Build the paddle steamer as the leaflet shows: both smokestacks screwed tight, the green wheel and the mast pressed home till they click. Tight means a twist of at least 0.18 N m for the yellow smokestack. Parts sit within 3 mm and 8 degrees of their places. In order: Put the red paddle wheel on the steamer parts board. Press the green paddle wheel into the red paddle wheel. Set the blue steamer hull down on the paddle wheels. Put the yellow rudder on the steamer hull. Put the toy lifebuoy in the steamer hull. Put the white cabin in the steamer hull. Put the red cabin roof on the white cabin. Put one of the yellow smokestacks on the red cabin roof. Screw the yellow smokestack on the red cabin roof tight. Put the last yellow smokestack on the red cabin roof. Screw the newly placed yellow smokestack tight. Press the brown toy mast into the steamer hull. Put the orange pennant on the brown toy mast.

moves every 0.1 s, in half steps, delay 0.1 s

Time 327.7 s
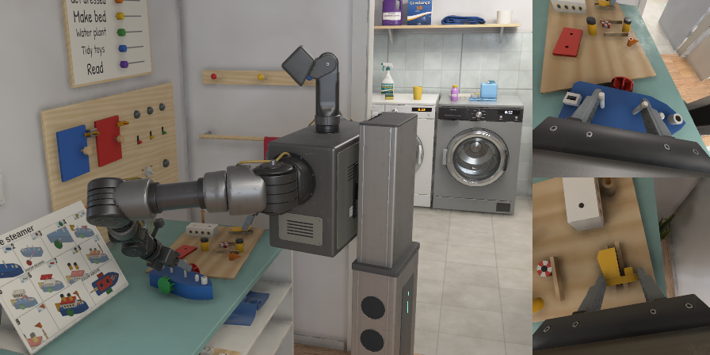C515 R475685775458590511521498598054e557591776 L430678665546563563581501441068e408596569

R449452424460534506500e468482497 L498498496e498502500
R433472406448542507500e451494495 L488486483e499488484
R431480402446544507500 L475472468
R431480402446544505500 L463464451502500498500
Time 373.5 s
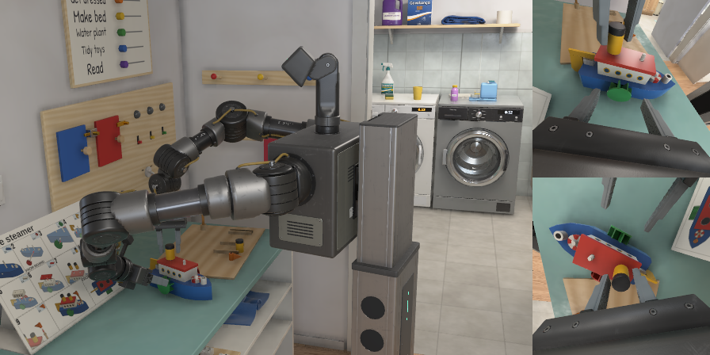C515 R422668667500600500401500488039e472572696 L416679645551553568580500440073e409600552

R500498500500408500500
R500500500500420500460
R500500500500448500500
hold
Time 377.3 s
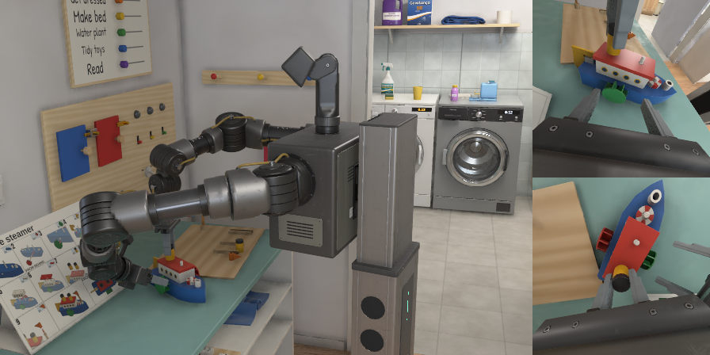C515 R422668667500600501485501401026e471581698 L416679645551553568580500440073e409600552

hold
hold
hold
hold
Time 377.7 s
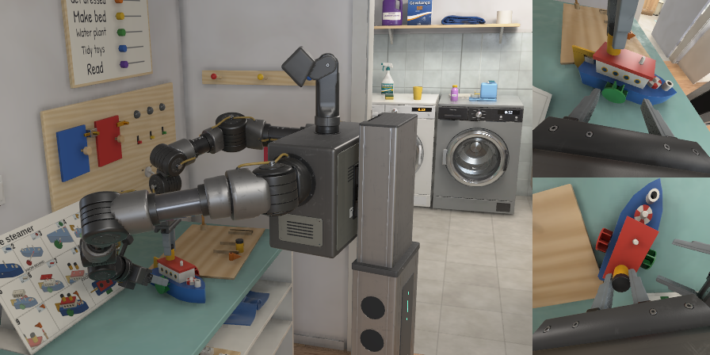C515 R422668667500600500482500402026e471581699 L416679645551553568580500440073e409600552

R500498500500500500513
hold
hold
hold
R500500502500474500500
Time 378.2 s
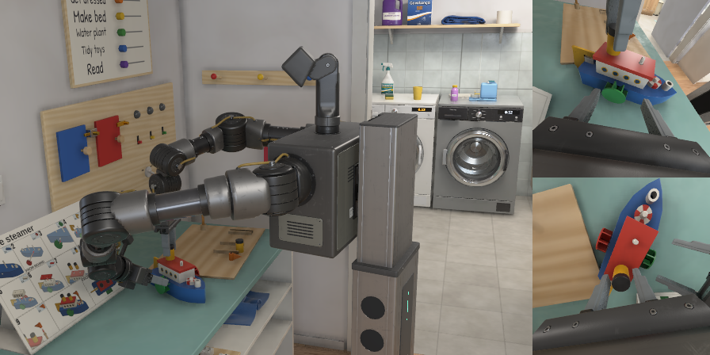C515 R422667667500600501482500402039e471581699 L416679645551553568580500440073e409600552

R500502500500430500500e502478496
R502500500500392500500
R502500500500374500500
R500498500500372500500
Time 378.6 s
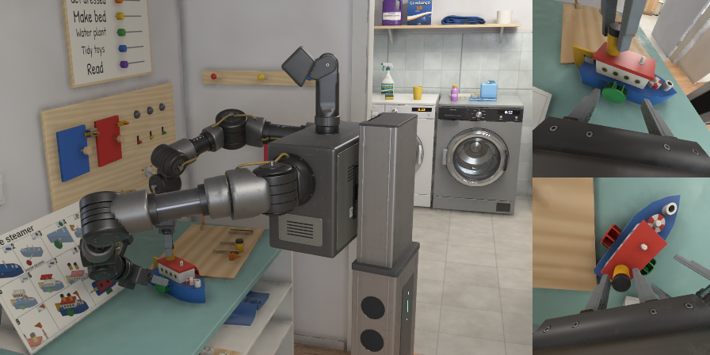C515 R422668667500600500510500400039e471578698 L416679645551553568580500440073e410600552

R500500500500374500500e503468486
R500500500500374500500e503476492
R502498500500374500500
R500498500500372500500e500496496
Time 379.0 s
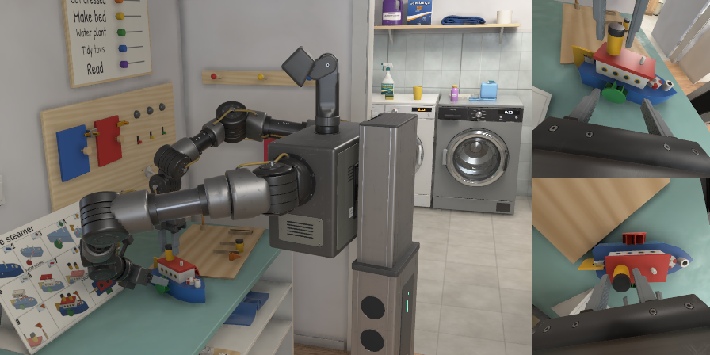C515 R422668667500600500586500450039e472572696 L416679645551553568580500440073e409600552

R500498500500372500500e500498498
R500502500500372500500e498506500
R500500500500372500500e500502502
R500500500500372500500e500502502
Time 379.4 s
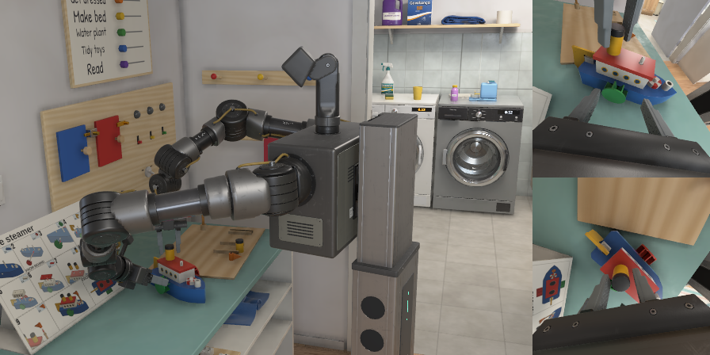C515 R422668667500600500595500532039e472572696 L416679645551553568580500440073e410600552

R500500500500374500500e500500498
R500500502500374500500e500498498
R500500500500374500500e500500500
R500498500500374500500e500502502
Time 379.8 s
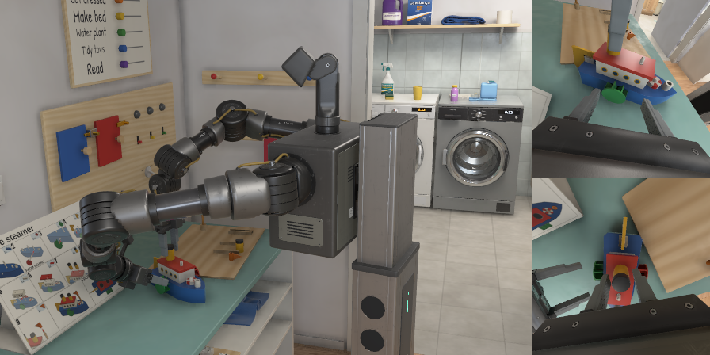C515 R422668667500600500539500592039e472572695 L416679645551553568580500440073e409600552

R500498500500372500500e500500500
R502500500500374500500e500500500
R502500500500372500500e500498498
R500500500500372500500e500500500
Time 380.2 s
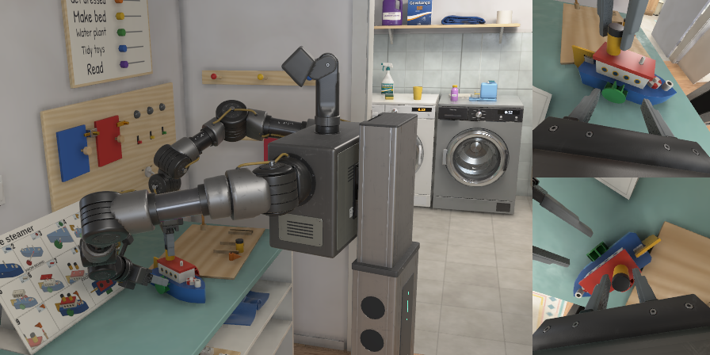C515 R422668667500600500467500594039e472572695 L416679645551553568580500440073e410600552

R500498502500374500500e500500500
R500500500500374500500e500500500
R500500500500374500500e500500500
R500500500500374500500e500496498
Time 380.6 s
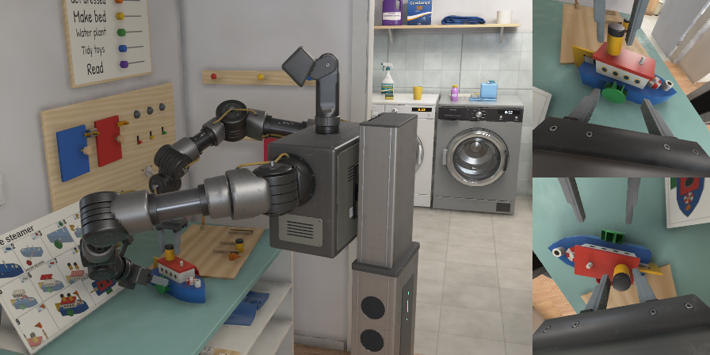C515 R422668667500600500404500527039e472572695 L416679645551553568580500440073e410600552

R500500500500372500500
R500500500500398500460
R500500500500444500500
hold
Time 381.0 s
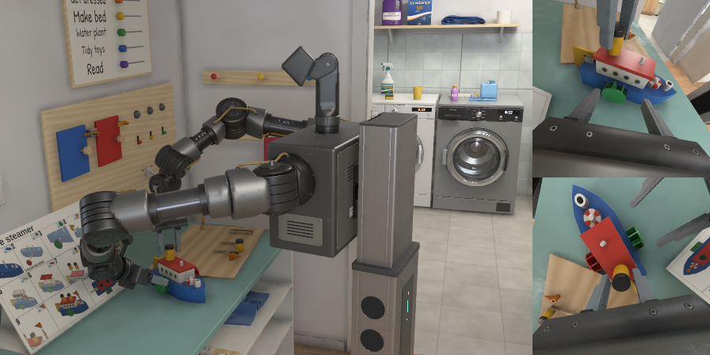C515 R422668667500600500414500450036e472569694 L416679645551553568580500440073e409600552

hold
hold
hold
R502500500500548500500
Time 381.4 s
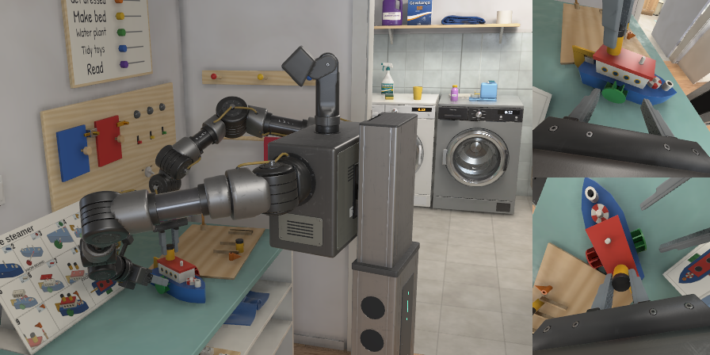C515 R422668667500600500418500443026e472569694 L416679645551553568580500440073e410600552

R502500500500594500500
R500500500500626500500
R500500500500628500500
R500500500500630500500
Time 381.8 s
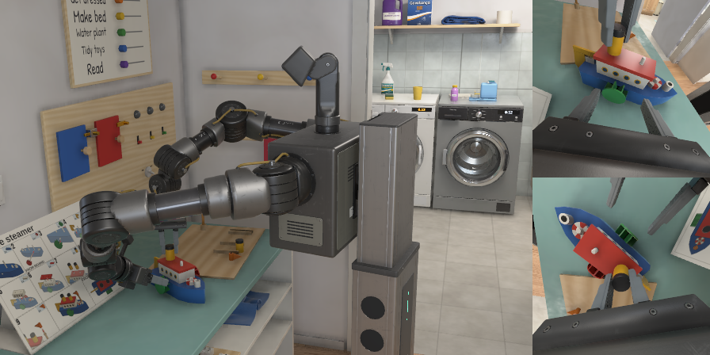C515 R422668667500600501400500499026e472572695 L416679645551553568580500440073e409600552

R500500500500628500500
R500500500500626500500e499524510
R500500500500628500500e501512510
R500500500500626500500e501506506
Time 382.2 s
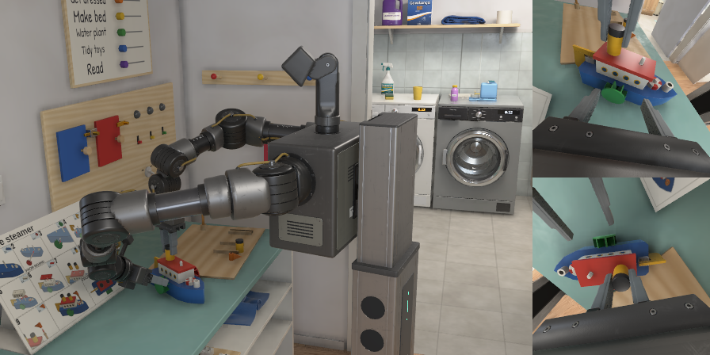C515 R422668667500600500433500574026e471578698 L416679645551553568580500440073e410600552

R500500500500628500500e500502504
R500500502500628500500e500500502
R500500502500630500500e500502502
R500500502500630500500e500502502
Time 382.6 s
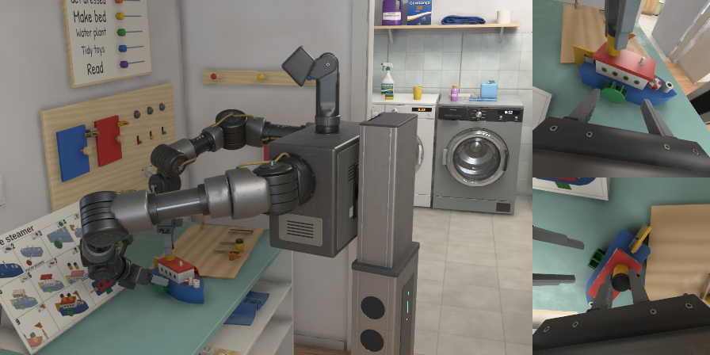C515 R422668667500600500512500599026e471579698 L416679645551553568580500440073e410600552

R500500500500626500500e500500500
R500500500500628500500e500500500
R500500500500628500500e500500500
R500500500500628500500e500500500
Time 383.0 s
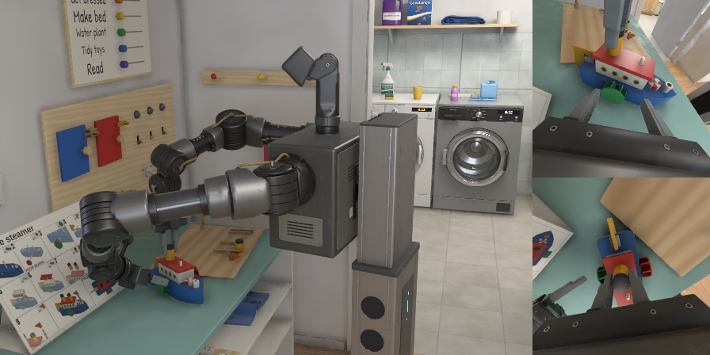C515 R422668667500600499582500557026e471579698 L416679645551553568580500440073e410600552

R502500500500628500500e500496498
R502500500500628500500e500500500
R502500500500628500500e500500500
R500500500500628500500e500500498
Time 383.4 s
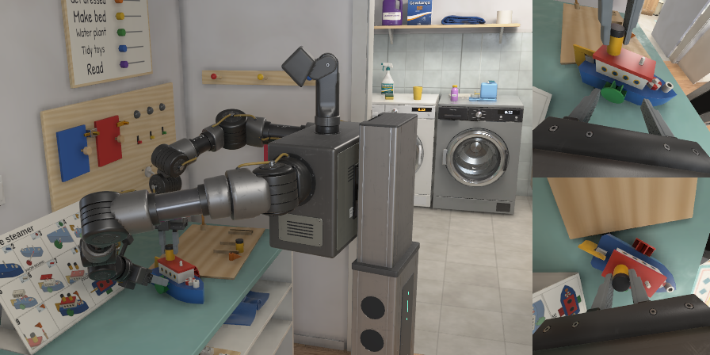C515 R422668667500600500599500486026e471579699 L416679645551553568580500440073e410600552

R500500500500628500500e500500500
R500500500500628500500e500502500
R500500500500628500500e500500500
R500500500500626500500
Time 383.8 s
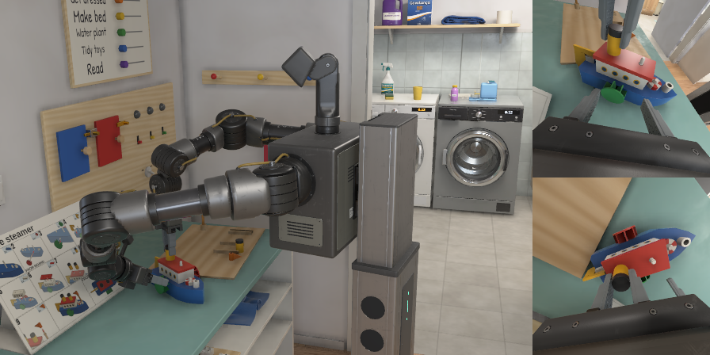C515 R422668667499600500545500411026e471579699 L416679645551553568580500440073e409600552

R500500500500620500500
R500500500500580500500
R502500500500536500500
R502500500500508500500
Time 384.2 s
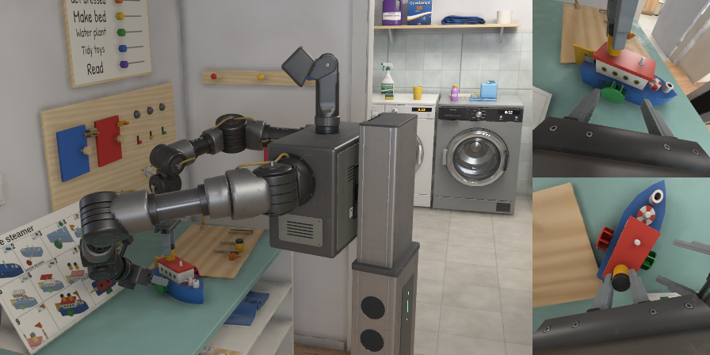C515 R422668667500600500480500402026e471582699 L416679645551553568580500440073e409600552

hold
hold
R500500500500500500513
hold
hold
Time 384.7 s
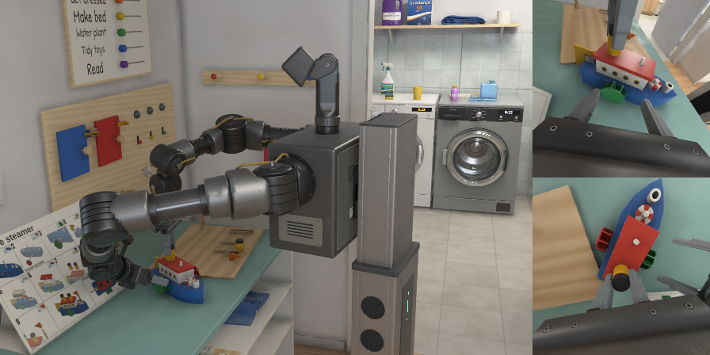C515 R422668667500600500479500402026e471582699 L416679645551553568580500440073e409600552

hold
hold
hold
R500498500500474500500e499488494
R500498500500428500500
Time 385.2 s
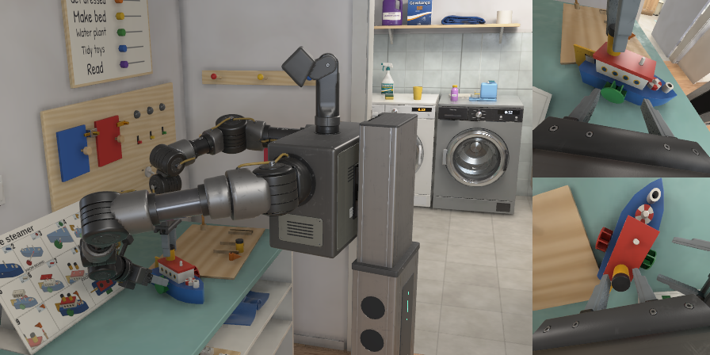C515 R422668667500600500479500402039e471582699 L416679645551553568580500440073e409600552

R500498500500392500500
R502500500500374500500e503468494
R502500500500372500500
R500498500500374500500
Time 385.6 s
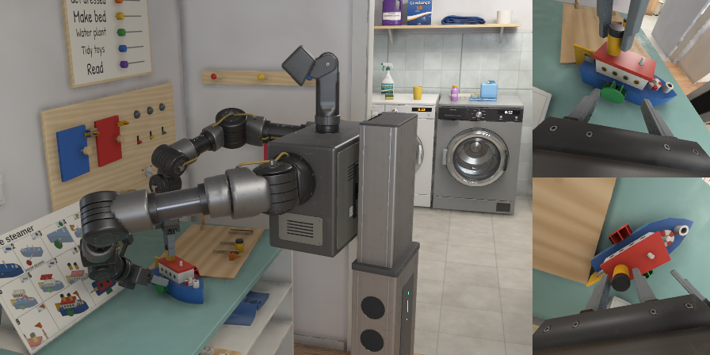C515 R422668667500600500538500408039e471578698 L416679645551553568580500440073e410600552

R500498500500374500500
R500500500500372500500
R502500500500374500500e501486494
R500498500500374500500e500498498
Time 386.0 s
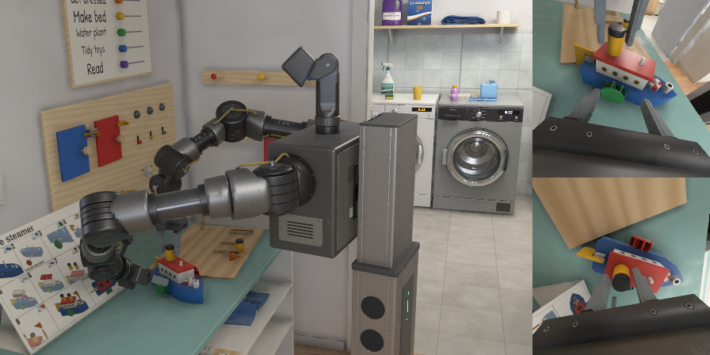C515 R422668667500600500597500478039e472572696 L416679645551553568580500440073e409600552

R500500502500374500500e501504506
R500500502500374500500e500500500
R500500500500372500500e500498496
R500498498500372500500e500500498
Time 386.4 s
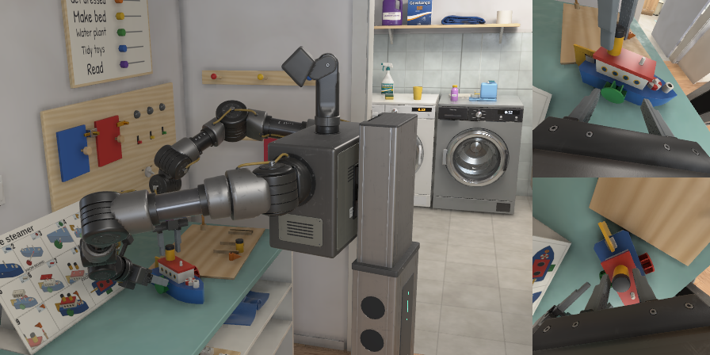C515 R422668667500600500587500549039e472572696 L416679645551553568580500440073e409600552

R500500500500372500500e500502502
R500500502500374500500e500502502
R500500502500374500500e500498498
R500500500500374500500e500500500
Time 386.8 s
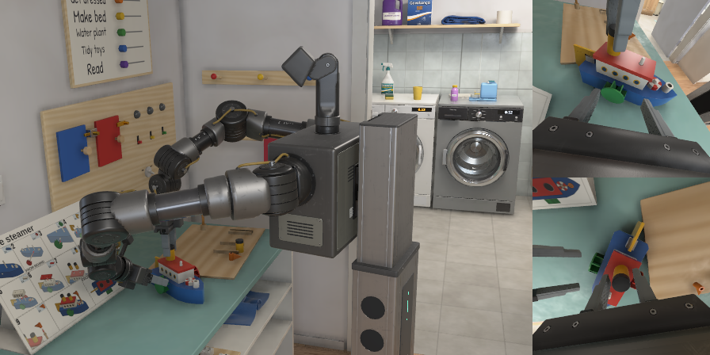C515 R422668667500600500510500599039e472572696 L416679645551553568580500440073e409600552

R500500500500372500500e500500500
R500500500500374500500e500502502
R500500500500374500500e500502500
R500500500500372500500e500502502
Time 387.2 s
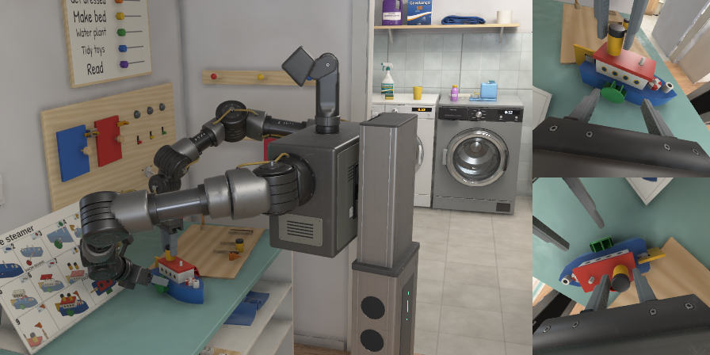C515 R422668667500600500432500573039e472572695 L416679645551553568580500440073e410600552

R502500500500372500500
R502498500500372500500e500498500
R500498500500374500500
R500500500500374498500e500500496
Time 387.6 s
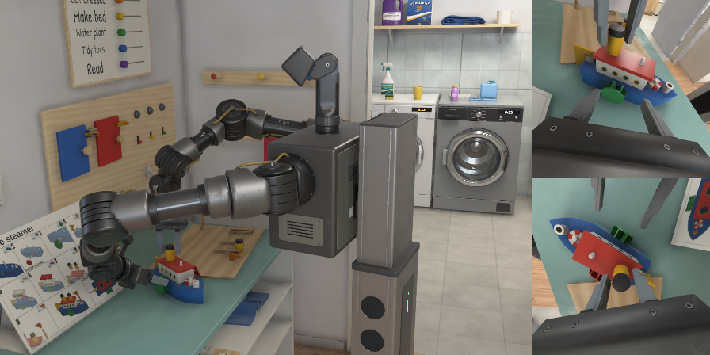C515 R422668667500600501400500497039e472571695 L416679645551553568580500440073e409600552

R500500502500398500460
R502500500500444500500
R500500500500482500500
hold
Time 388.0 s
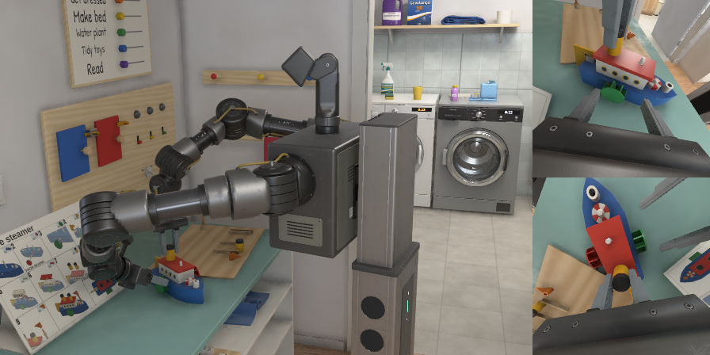C515 R422668667500600500417500444027e472570695 L416679645551553568580500440073e410600552

hold
hold
R500500500500548500500
R500500500500596500500
R500500500500624500500
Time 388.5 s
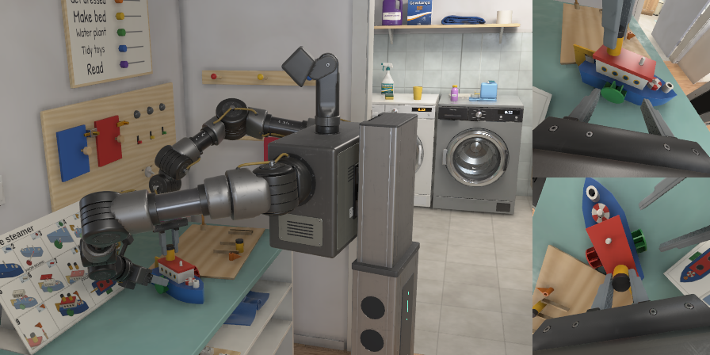C515 R422668667500600500413500451026e472571695 L416679645551553568580500440073e409600552

R500500500500626500500
R502500500500626500500
R502500500500628500500
R502500500500628500500e499520506
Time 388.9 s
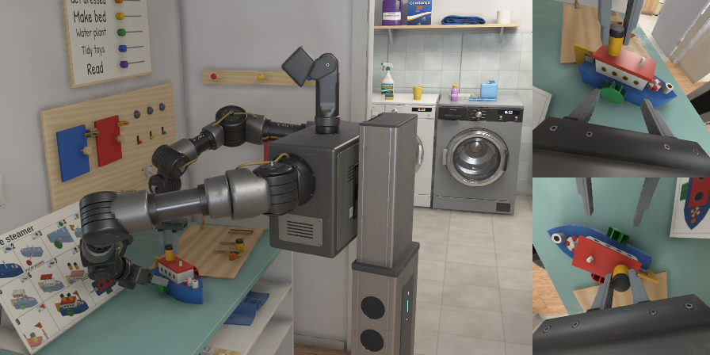C515 R422668667500600500405500532026e471577697 L416679645551553568580500440073e409600552

R500500500500624500500e500506504
R500500500500598500500
R500498500500566500500e500502502
R500498500500546500500e500498500
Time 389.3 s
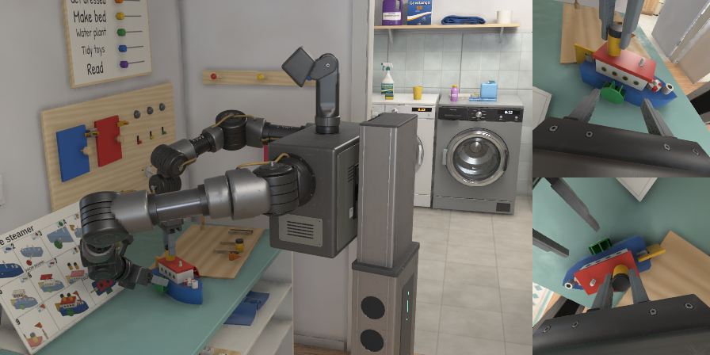C515 R422668667500600500450500587026e471580698 L416679645551553568580500440073e409600552

R500498500500542500500e502490502
R500498500500542500500
R500498500500548500500
R500500500500574500500e500498502
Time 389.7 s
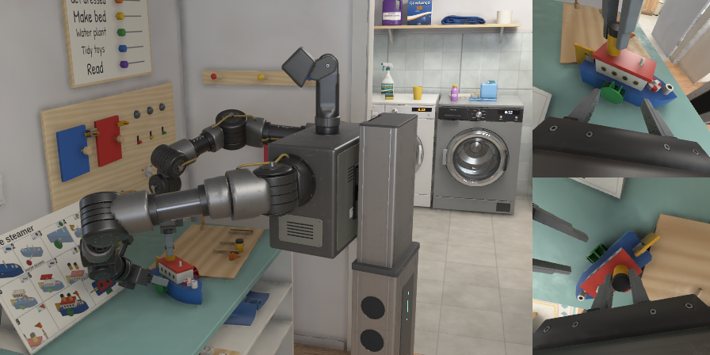C515 R422668667500600500485500599026e471579698 L416679645551553568580500440073e409600552

R500500500500604500500e500496500
R500500500500622500500e500498502
R500500500500628500500e500502504
R500500500500626500500e500502502
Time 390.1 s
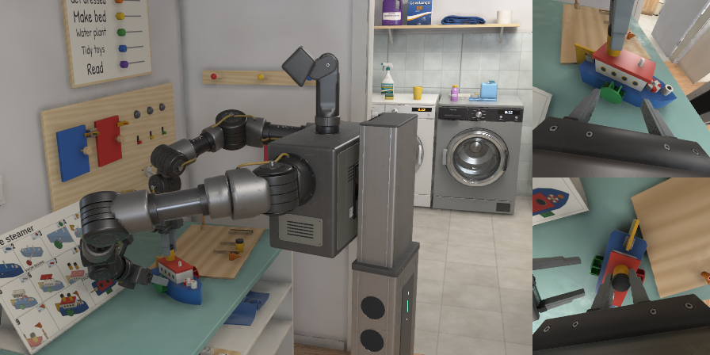C515 R422668667500600500535500594026e471579698 L416679645551553568580500440073e410600552

R500500500500628500500e500502502
R500500500500628500500e500504502
R502500500500628500500e500500500
R502500500500628500500e500496498
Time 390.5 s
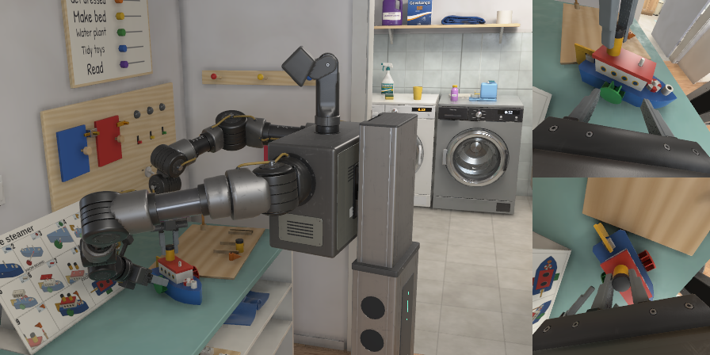C515 R422668667500600500597500526026e471580699 L416679645551553568580500440073e409600552

R500500500500628500500e500498498
R500500500500628500500e500500500
R500500500500628500500e500500498
R500500500500630500500e500498498
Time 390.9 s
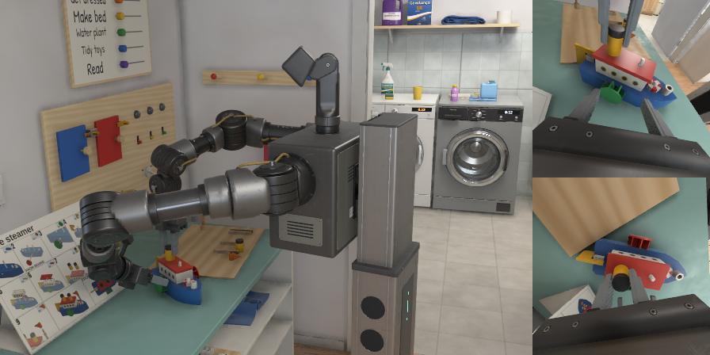C515 R422668667500600500588500453026e471580699 L416679645551553568580500440073e409600552

R500500500500630500500e500502500
R500500500500628500500e500502502
R502500502500620500500
R502500502500582500500
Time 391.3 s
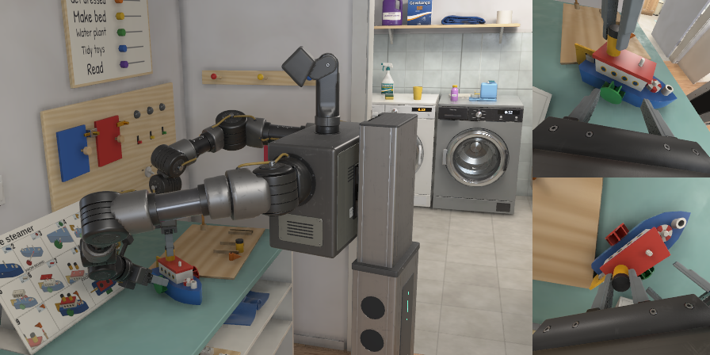C515 R422668667500600500512500401026e471580699 L416679645551553568580500440073e410600552

hold
R500498500
hold
hold
hold
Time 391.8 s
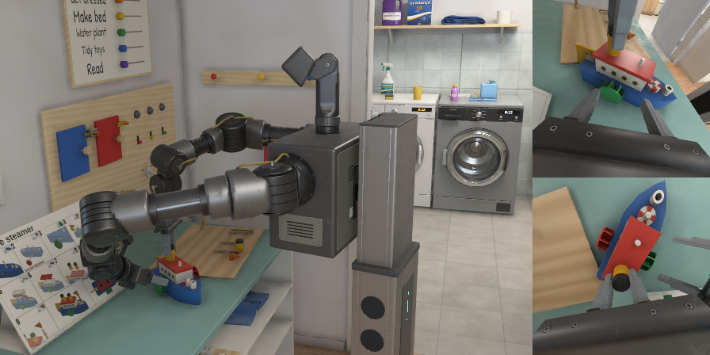C515 R422668667500600500476500403026e471581699 L416679645551553568580500440073e409600552

hold
hold
hold
R500496498500500500513
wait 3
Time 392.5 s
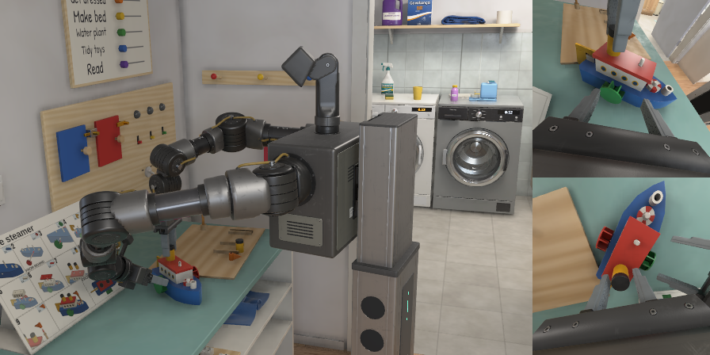C515 R422668667500600500477500403040e471581699 L416679645551553568580500440073e409600552

R502502502500476500500e499490494
R502502502500430500500
R500500500500390500500
R500498500500374500500
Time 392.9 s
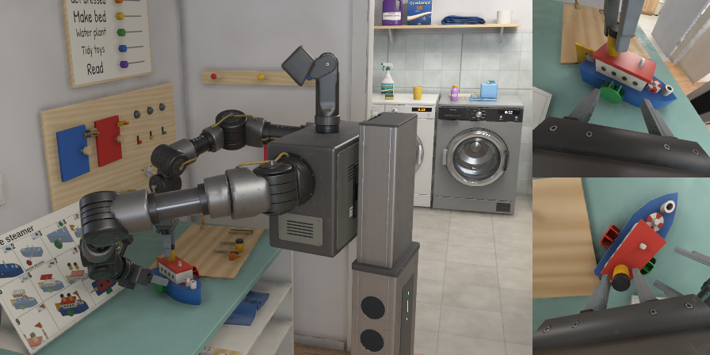C515 R422668667500600500505500400039e471579699 L416679645551553568580500440073e410600552

R500498500500372500500e503464486
R500500500500372500500
R502500500500372500500e503476490
R502498500500372500500e502490498
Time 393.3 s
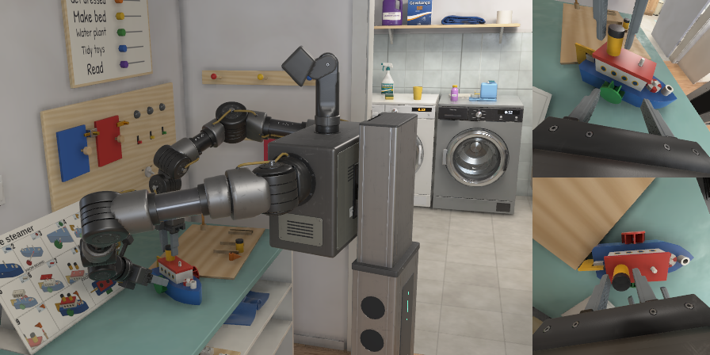C515 R422668667500600500578500438039e472573696 L416679645551553568580500440073e410600552

R500498500500372500500e500500500
R498500500500372500500e500500500
R500502500500372500500e500500498
R502500500500372500500e500500500
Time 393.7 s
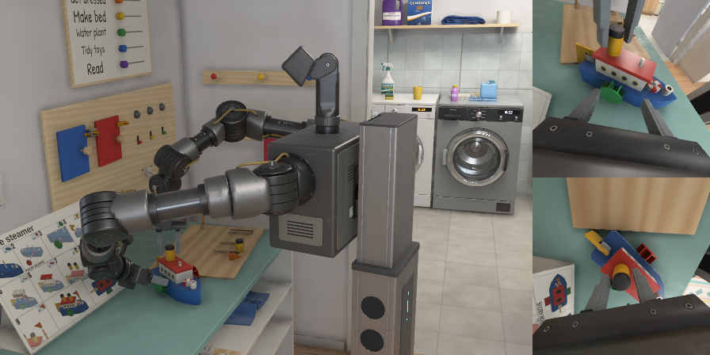C515 R422668667500600500600500507039e472572696 L416679645551553568580500440073e410600552

R500498500500372500500e500500500
R500498500500370500500e500502502
R500500502500372500500
R500500500500372500500e502496502
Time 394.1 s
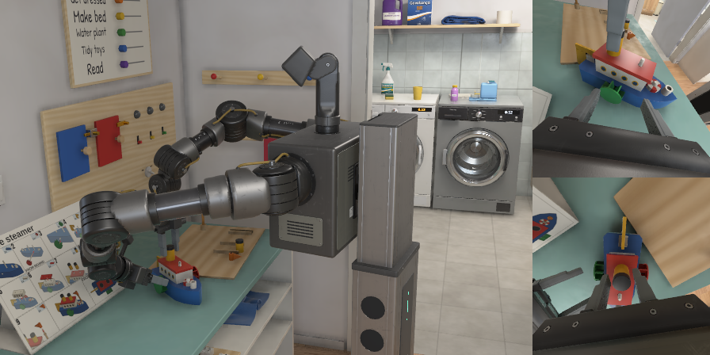C515 R422668667500600500559500580039e472572696 L416679645551553568580500440073e409600552

R500500500500372500500e500500500
R502500500500374500500e500504504
R500500500500372500500e500504502
R500500500500372500500e500500498
